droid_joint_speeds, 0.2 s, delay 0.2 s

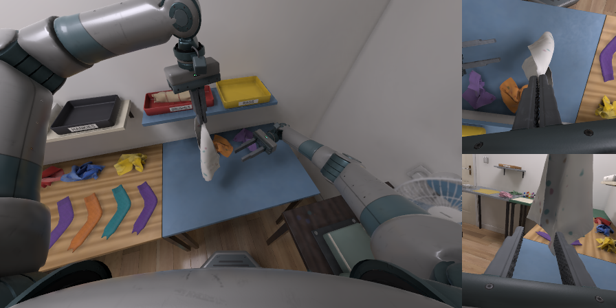R joints 53 22 -66 50 143 -95 -106, 573 -44 239, -53 85 -7, 85 53 0, 49. L joints 100 29 -80 110 103 -100 -65, 532 94 481, 0 0 -100, -53 85 0, 3. Torso joints 869. Base. Head 0 52. Camera 132 0 807, 62 0 -79, 0 -100 0

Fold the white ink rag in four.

[0.00, 0.00, 0.00, 0.01, 0.00, 0.00, 0.00, 0.62, 0.00, 0.00, 0.01, -0.01, 0.01, -0.01, -0.08, 0.96, 0.000, 0.000, 0.000, 0.00, 0.00, 0.00]
